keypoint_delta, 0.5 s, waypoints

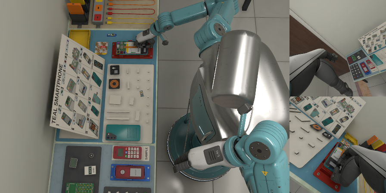R -55 1445 747, -1 99 -12, -100 0 4, 5, tips 17 32 105, 18 60 107, 6 44 74. L 111 813 99, 0 100 0, 97 0 24, 96, tips 15 12 123, 21 -106 124, 4 -106 125. Base. Camera 2296, -3 95 32, 100 4 0

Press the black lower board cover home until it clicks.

R500512501506500499497500499t500500502i499503502m500500501 L500500500 B500500500
